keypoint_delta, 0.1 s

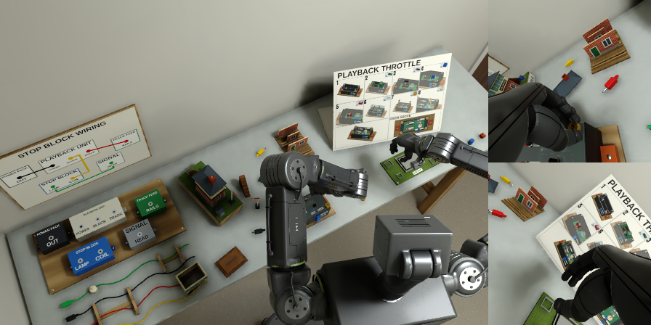R 522 1254 732, 0 100 0, -49 0 87, 24, tips 12 21 104, 20 58 106, 5 58 105, -8 34 56, -18 33 50. L 267 1325 636, 0 100 0, 82 0 -58, 7, tips 12 -29 105, 20 -48 105, 5 -50 105, -8 -36 47, -18 -35 43. Base. Camera 2256, 2 87 49, 100 -2 0

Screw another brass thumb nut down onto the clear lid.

R500500500502500496498500504t500500500m500500500r500500499l500500500 L501501500490500502508500499t502487496i499506498m500506497r499501500l500500500 B500500500
